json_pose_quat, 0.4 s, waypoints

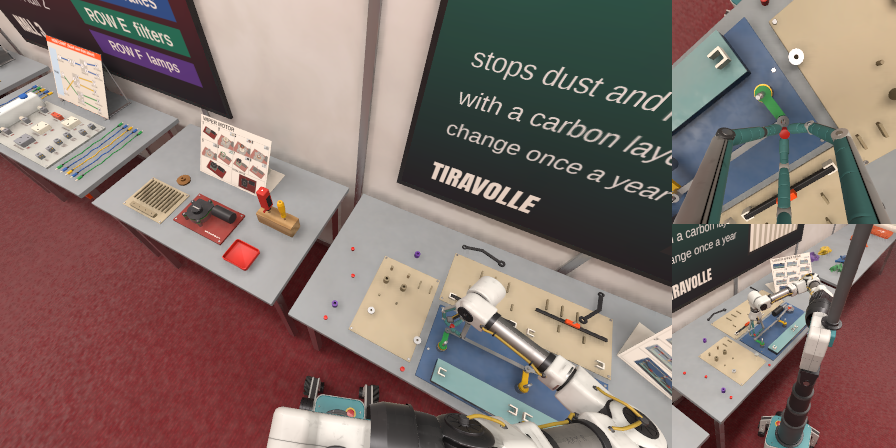R 392 -375 67, -5 2 -100, 100 6 -5, 11, tips 0 -11 199, 11 6 199, -11 7 199. Base. Camera 46 -2 1180, 55 8 -83, 13 -99 -1
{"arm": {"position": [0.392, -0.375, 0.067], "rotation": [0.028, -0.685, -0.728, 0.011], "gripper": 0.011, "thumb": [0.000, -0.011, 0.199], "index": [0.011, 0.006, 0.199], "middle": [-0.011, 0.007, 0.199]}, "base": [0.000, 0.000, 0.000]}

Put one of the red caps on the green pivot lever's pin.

{"arm": {"position": [0.387, -0.370, 0.059], "rotation": [0.041, -0.685, -0.728, 0.011], "gripper": 0.000, "thumb": [0.000, -0.005, 0.197], "index": [0.002, 0.002, 0.196], "middle": [-0.002, 0.001, 0.195]}}
